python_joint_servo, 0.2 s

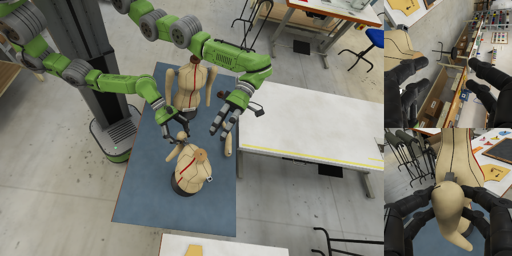R joints -36 -12 81 39 -19 -62 148, 667 77 348, 90 8 -42, 5 -100 -7, 27, tips 19 -21 145, 18 22 145, -18 25 145, -18 -25 146. L joints 12 75 24 6 98 -108 138, 776 116 530, 31 -85 -43, 9 -43 90, 55, tips 19 36 146, 18 -36 146, -18 -36 147, -18 36 146. Torso joints 776. Base. Camera 882 -179 1049, -29 40 -87, 62 77 15
right.servo_j([-0.620, -0.201, 1.414, 0.684, -0.332, -1.075, 2.590])
right.gripper.move(0.027)
right.move_thumb(0.019, -0.021, 0.145)
right.move_index(0.018, 0.022, 0.145)
right.move_middle(-0.018, 0.025, 0.145)
right.move_ring(-0.018, -0.025, 0.146)
left.servo_j([0.208, 1.304, 0.417, 0.112, 1.706, -1.891, 2.408])
left.gripper.move(0.055)
left.move_thumb(0.019, 0.036, 0.146)
left.move_index(0.018, -0.036, 0.146)
left.move_middle(-0.018, -0.036, 0.147)
left.move_ring(-0.018, 0.036, 0.146)
torso.move(0.776)
base.move(0.000, 0.000, 0.000)

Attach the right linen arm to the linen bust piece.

right.servo_j([-0.620, -0.205, 1.417, 0.686, -0.331, -1.077, 2.589])
right.gripper.move(0.012)
right.move_thumb(0.018, 0.007, 0.132)
right.move_index(0.019, -0.019, 0.122)
right.move_middle(-0.017, -0.021, 0.118)
right.move_ring(-0.017, 0.021, 0.118)
left.servo_j([0.208, 1.301, 0.421, 0.112, 1.706, -1.892, 2.410])
left.move_middle(-0.018, -0.036, 0.146)
left.move_ring(-0.018, 0.037, 0.146)
